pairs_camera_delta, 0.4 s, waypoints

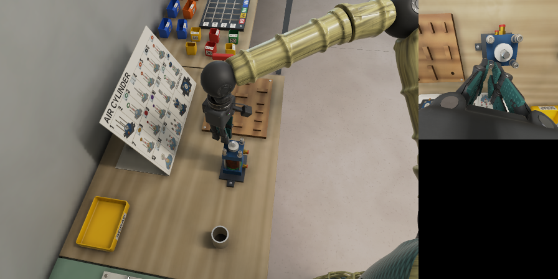R 38 -15 950, 7 56 82, -49 74 -46, 11. Base. Camera 921, -7 -56 -83

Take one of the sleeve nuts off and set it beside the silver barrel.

position x=-1 y=+1 z=+0 rotation rx=-0.4 ry=-3.8 rz=-5.5 grip=-11 | base forward=+0 left=+0 turn_left=+0.0
